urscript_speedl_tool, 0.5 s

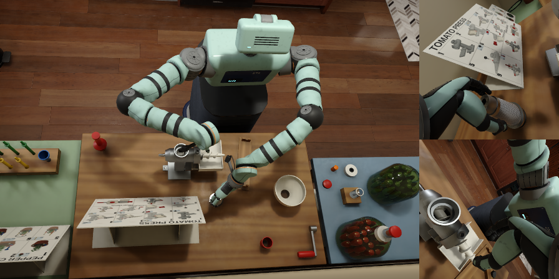R 130 1149 464, 25 94 -24, -5 26 96, 46, tips 13 10 105, 18 69 105, 3 69 106. L 196 1304 305, 0 100 0, 67 0 74, 58, tips 13 -4 104, 18 -75 105, 4 -75 105. Base. Camera 2173, 11 92 38, 99 -12 0

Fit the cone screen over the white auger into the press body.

speedl(in_tool([-0.001, 0.000, 0.000, 0.00, 0.00, 0.00]), a=5) # right
rq_move(108) # right
set_thumb([0.000, 0.000, 0.000]) # right
set_index([0.000, 0.000, 0.000]) # right
set_middle([0.000, 0.000, 0.000]) # right
speedl(in_tool([0.000, 0.000, 0.031, 0.00, 0.00, 0.00]), a=5) # left
rq_move(76) # left
set_thumb([0.000, -0.005, 0.000]) # left
set_index([0.000, 0.006, -0.001]) # left
set_middle([0.000, 0.005, -0.002]) # left
set_base([0.000, 0.000, 0.000])
